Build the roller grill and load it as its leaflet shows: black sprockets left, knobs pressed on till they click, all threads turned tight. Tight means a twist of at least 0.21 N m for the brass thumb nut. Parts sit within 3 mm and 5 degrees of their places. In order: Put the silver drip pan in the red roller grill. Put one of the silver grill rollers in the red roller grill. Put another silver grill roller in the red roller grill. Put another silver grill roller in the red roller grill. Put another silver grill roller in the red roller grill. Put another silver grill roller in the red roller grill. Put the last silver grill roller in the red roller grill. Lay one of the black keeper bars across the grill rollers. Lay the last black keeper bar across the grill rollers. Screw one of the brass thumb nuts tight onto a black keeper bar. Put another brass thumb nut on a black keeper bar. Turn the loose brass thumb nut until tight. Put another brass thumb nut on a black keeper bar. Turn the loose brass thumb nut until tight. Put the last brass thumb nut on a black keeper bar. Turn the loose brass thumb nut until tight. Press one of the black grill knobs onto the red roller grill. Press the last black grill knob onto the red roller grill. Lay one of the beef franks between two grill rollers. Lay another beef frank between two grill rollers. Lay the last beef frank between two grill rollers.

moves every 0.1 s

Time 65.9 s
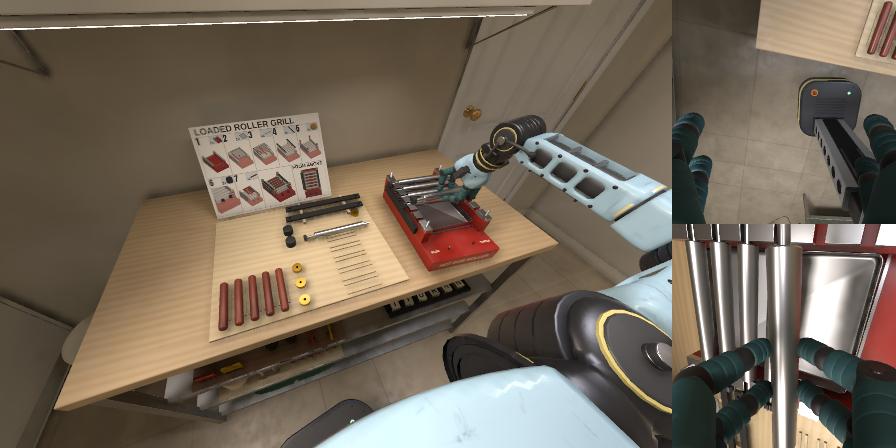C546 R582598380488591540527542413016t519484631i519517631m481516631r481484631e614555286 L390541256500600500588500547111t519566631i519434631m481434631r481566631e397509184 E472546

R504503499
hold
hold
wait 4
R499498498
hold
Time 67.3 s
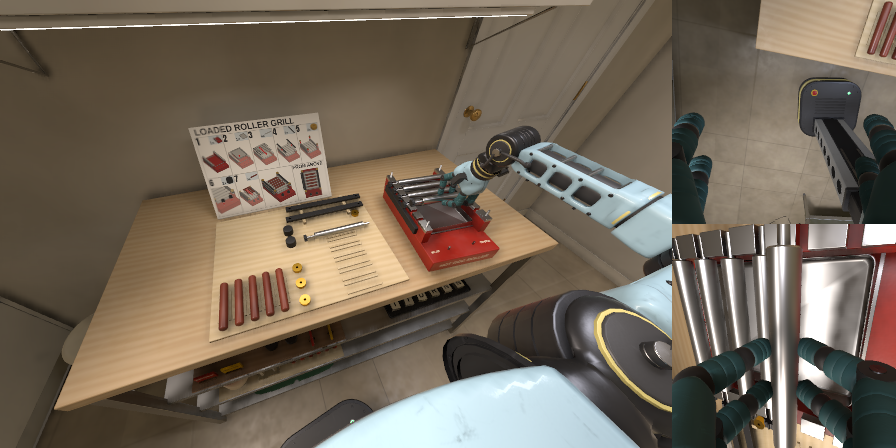C546 R583604380490591541521542412016t519484631i519517631m481516631r481484631e614555285 L390541256500600500588500547111t519566631i519434631m481434631r481566631e397509183 E472546

R500524499
R500521498
R500518498
R500512498t500509497i500483493m500484493
hold
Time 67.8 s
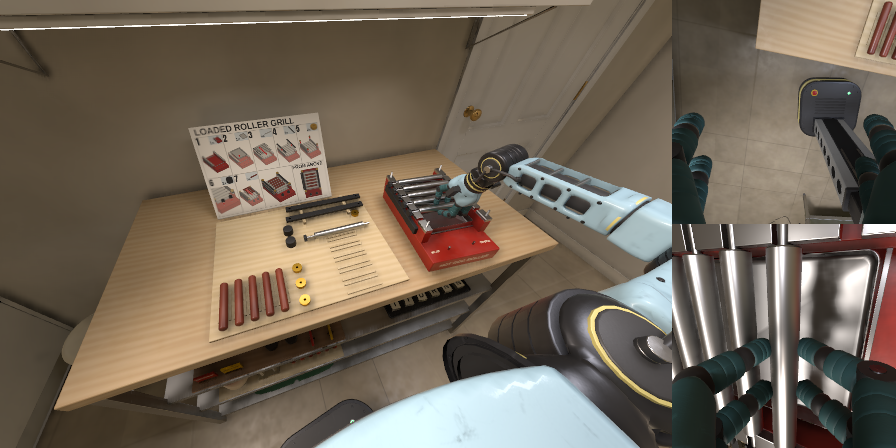C546 R583612380490591541522542412016t519484631i519516631m481516630r481484631e614555285 L390541256500600500588500547111t519566631i519434631m481434631r481566631e397509183 E472546

hold
hold
R500500499t500507498i500488496m500488496r500512496
Rt500502500i500496499m500496499r500504499
Rt500499500i500501500m500501500r500499500
R500498498t500497500i500503500m500503500r500497500
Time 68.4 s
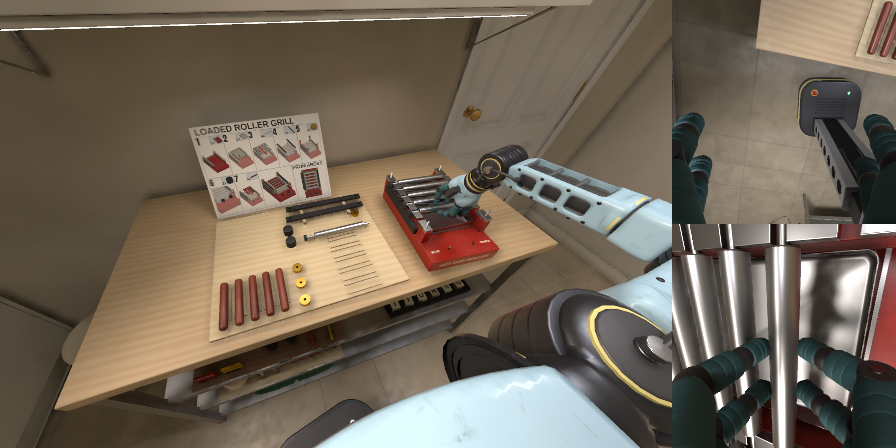C546 R583612380490591541522543412018t519483631i519517631m481517631r481483631e614555285 L390542256500600500588500547111t519566631i519434631m481434631r481566631e397509184 E472546

R501489494t500497500i500504500m500504500r500497500
R500477489
R489467485498500499500t500498500r500498500
R472464485495499499500t500498500r500498500
R450474488492499498500i500501500m500501500
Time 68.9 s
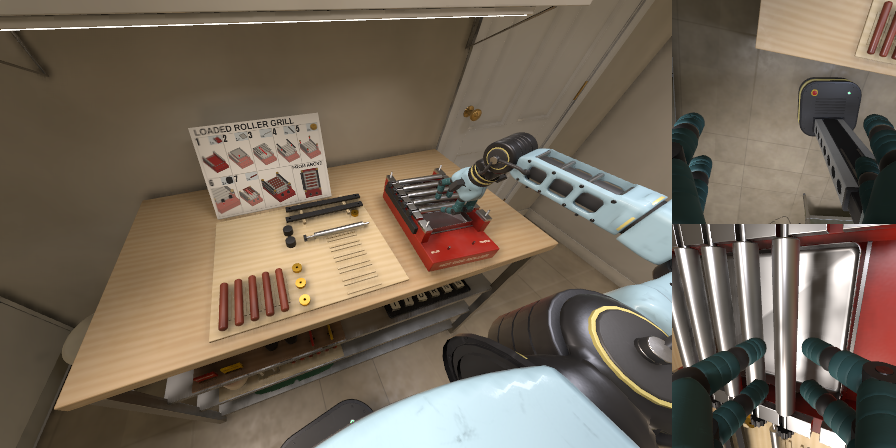C546 R580603376490591540522541411026t519479631i519521631m481521631r481479631e615555284 L390541256500600500588500547111t519566631i519434631m481434631r481566631e397509184 E472546

R432488493489498497500
R422501496488498497500
R418509498488497497500
R419514499489498497500e459491557
R420517499489498497500m500501500e452490556 Le500498499
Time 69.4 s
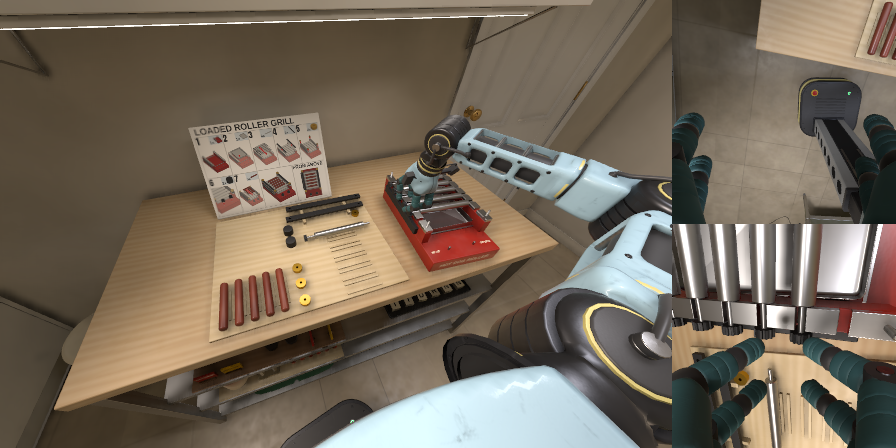C546 R549603374494597524526524407027t519478631i519521631m481521631r481478631e604551304 L390542256500600500588500547111t519566631i519434631m481434631r481566631e397509183 E472546

R420519499489498497500e445492553
R421520500489498497500e436494550
R423521501489498497500
R427522502490498497500
R440519501491498498500
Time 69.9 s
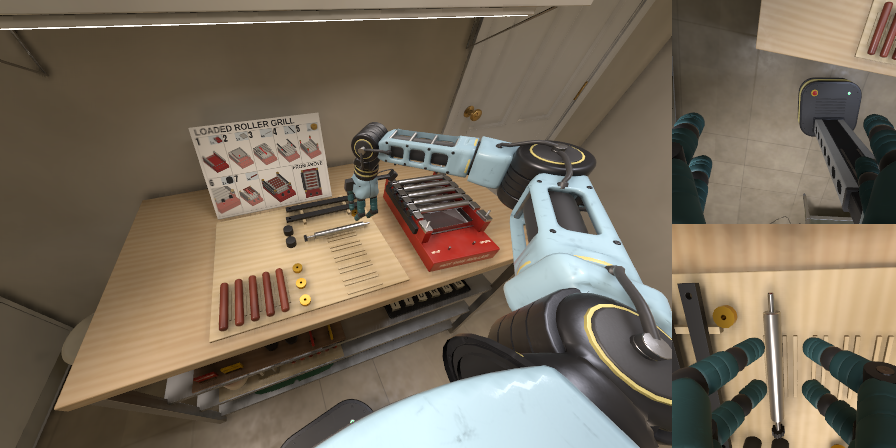C546 R515612374499600506529506405027t519478631i519521631m481522631r481478631e577549325 L390542256500600500588500547111t519566631i519434631m481434631r481566631e397509183 E472546

R455514500494498499500
R474507500497499500500
hold
R498500500500500501500
hold
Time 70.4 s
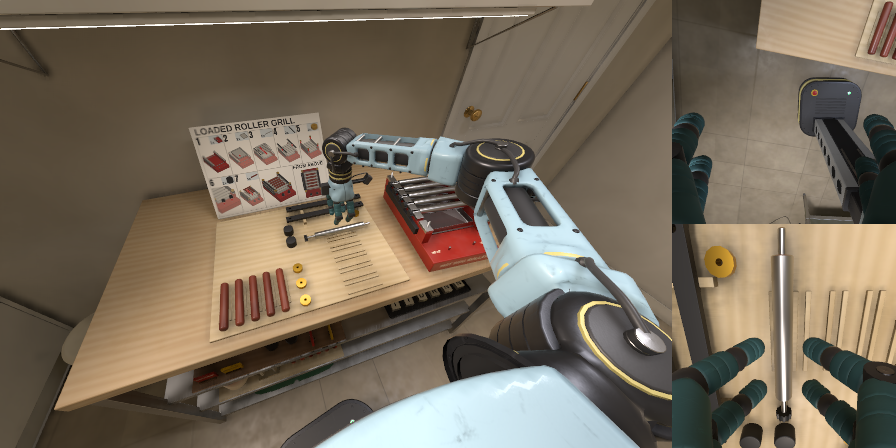C546 R503616374500600500531500405027t519478631i519521631m481522631r481478631e565551329 L390542256500600500588500547111t519566631i519434631m481434631r481566631e397509183 E472546

hold
R502512500
R502524500
R502532500
R502531500
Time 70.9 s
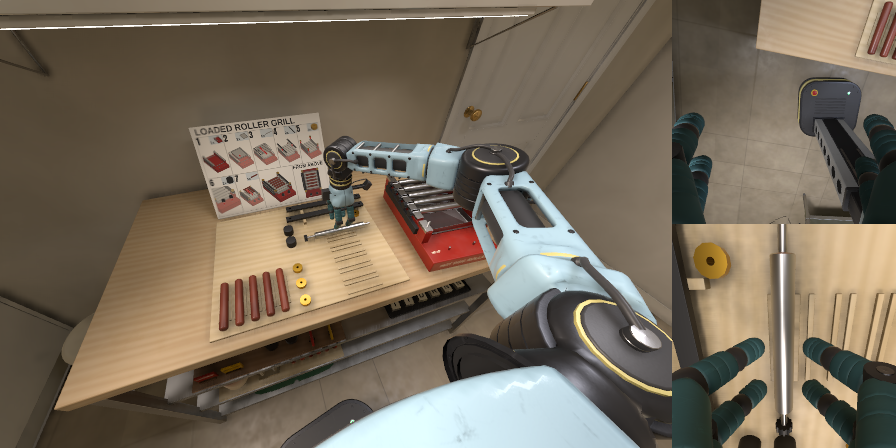C546 R503623375500600500531500405027t519478631i519521631m481522631r481478631e564553330 L390542256500600500588500547111t519566631i519434631m481434631r481566631e397509183 E472546

R502528500
R501524499
R501515499
R500507499
hold
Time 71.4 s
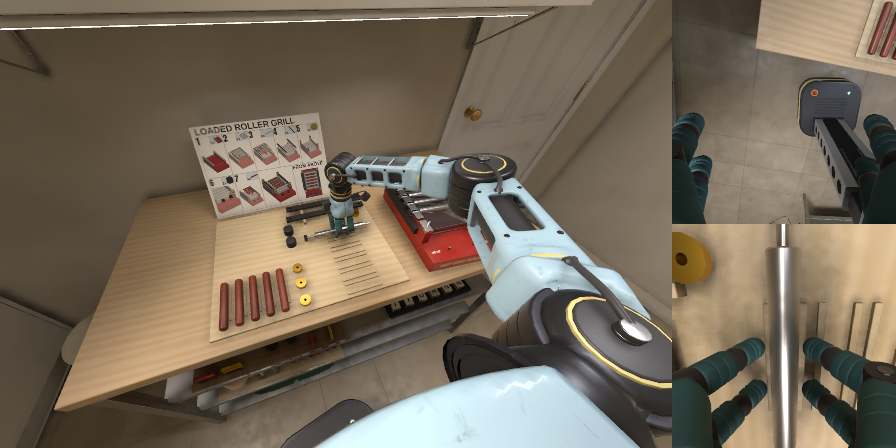C546 R504632375500600500531500405027t519478631i519521631m481522631r481478631e563557330 L390542256500600500588500547111t519566631i519434631m481434631r481566631e397509183 E472546

hold
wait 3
R502499500
hold
hold
hold
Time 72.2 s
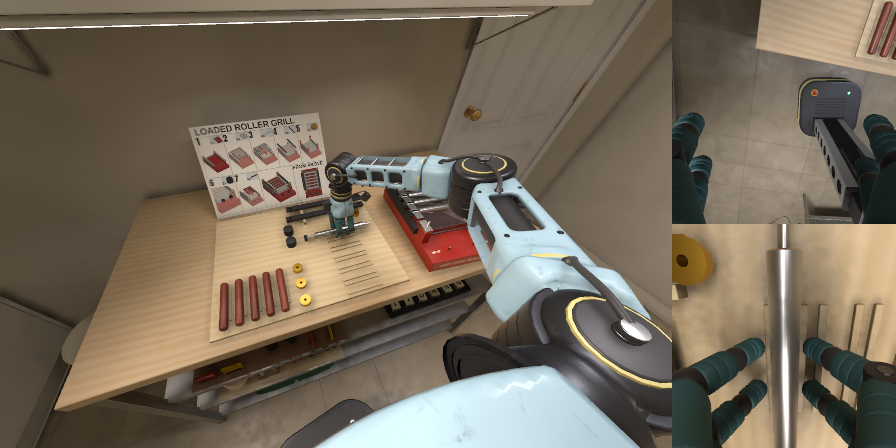C546 R504632375500600500531500405027t519478631i519521631m481522631r481478631e563557330 L390542256500600500588500547111t519566631i519434631m481434631r481566631e397509183 E472546

Rt500505500i500496500m500496500r500505500
hold
Rt500505500i500496500m500496500r500505500
Rt500506500i500496500m500496500r500505500
Rt500501500i500501500m500496500r500505500
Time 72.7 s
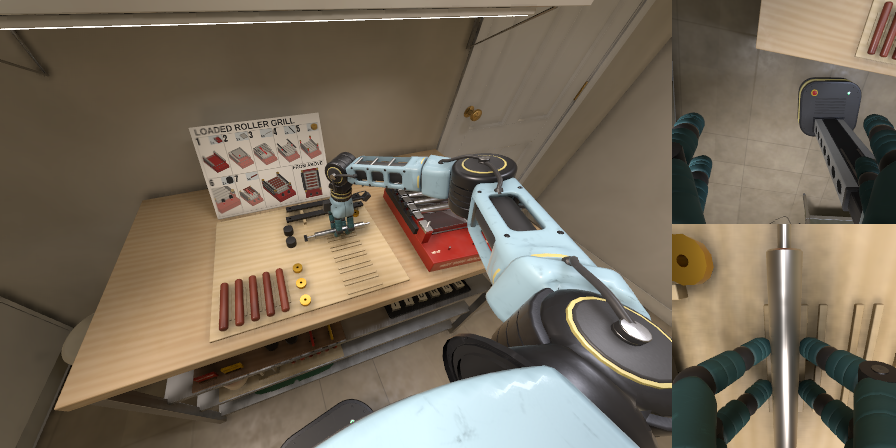C546 R504632375500600500531500405019t519484632i519519631m481519631r481483632e563557330 L390542256500600500588500547111t519566631i519434631m481434631r481566631e397509183 E472546

Rt500503499i500496499m500497499r500504499
Rt500506497i500489496m500491497r500509496
Rt500510495i500483493m500485494r500515493
R500498499t500511495i500483493m500483493r500516493
R501488499
